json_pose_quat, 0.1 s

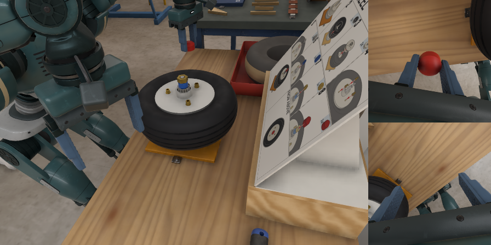R 460 -311 255, 1 0 -100, -50 -87 -1, 97. L 422 220 169, 0 0 -100, -38 -92 0, 37. Base. Camera 685 -541 529, -29 70 -65, 95 30 -10
{"right": {"position": [0.460, -0.311, 0.255], "rotation": [0.002, -0.966, 0.258, -0.004], "gripper": 0.097}, "left": {"position": [0.422, 0.220, 0.169], "rotation": [0.001, 0.981, -0.196, -0.001], "gripper": 0.037}, "base": [0.000, 0.000, 0.000]}

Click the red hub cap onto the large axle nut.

{"left": {"position": [0.425, 0.208, 0.174], "rotation": [0.001, 0.960, -0.280, -0.001], "gripper": 0.000}}
